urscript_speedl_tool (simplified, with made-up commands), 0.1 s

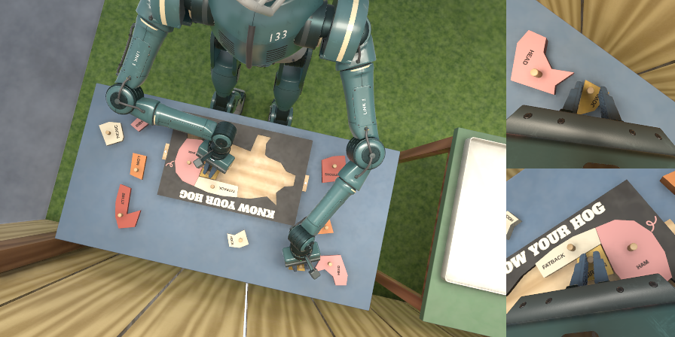R -141 1198 81, -31 83 -47, -83 0 55, 11. L 166 1210 -232, 11 83 -54, -98 0 -19, 32. Base. Camera 1245, 1 100 8, 100 -1 0

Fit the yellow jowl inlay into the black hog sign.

right: speedl(in_tool([-0.005, 0.000, 0.012, 0.00, 0.00, 0.00]), a=5)
right: rq_move(242)
left: speedl(in_tool([-0.001, -0.003, 0.017, 0.00, 0.00, 0.00]), a=5)
left: rq_move(181)
set_base([0.000, 0.000, 0.00])
